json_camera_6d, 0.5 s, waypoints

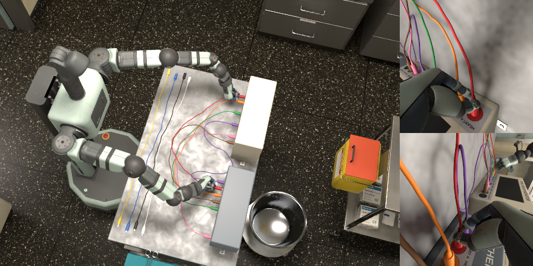R 65 257 2033, 68 43 60, 25 -89 37, 0, tips 14 33 104, 14 49 106, 6 37 57, -8 35 51. L 195 -193 2223, 76 12 64, 26 -96 -13, 0, tips 15 -32 105, 14 -47 106, 5 -37 57, -8 -35 51. Base. Camera 2026, 2 -38 -92
{"right": {"position": [0.065, 0.257, 2.033], "rotation": [-0.695, 0.106, 0.711, 0.245, -0.895, 0.373], "gripper": 0.000, "thumb": [0.014, 0.033, 0.104], "index": [0.014, 0.049, 0.106], "middle": [0.006, 0.037, 0.057], "ring": [-0.008, 0.035, 0.051]}, "left": {"position": [0.195, -0.193, 2.223], "rotation": [-0.599, -0.268, 0.755, 0.260, -0.956, -0.133], "gripper": 0.000, "thumb": [0.015, -0.032, 0.105], "index": [0.014, -0.047, 0.106], "middle": [0.005, -0.037, 0.057], "ring": [-0.008, -0.035, 0.051]}, "base": [0.000, 0.000, 0.000]}

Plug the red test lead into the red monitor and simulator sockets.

{"right": {"position": [0.083, 0.263, 2.030], "rotation": [-0.690, 0.108, 0.715, 0.248, -0.894, 0.374], "gripper": 0.000, "thumb": [0.013, 0.039, 0.102], "index": [0.015, 0.042, 0.104], "middle": [0.006, 0.037, 0.056], "ring": [-0.008, 0.035, 0.049]}, "left": {"position": [0.211, -0.189, 2.218], "rotation": [-0.593, -0.265, 0.761, 0.256, -0.957, -0.134], "gripper": 0.000, "thumb": [0.012, -0.040, 0.103], "index": [0.015, -0.039, 0.103], "middle": [0.005, -0.037, 0.056], "ring": [-0.008, -0.036, 0.049]}, "base": [0.000, 0.000, 0.001]}
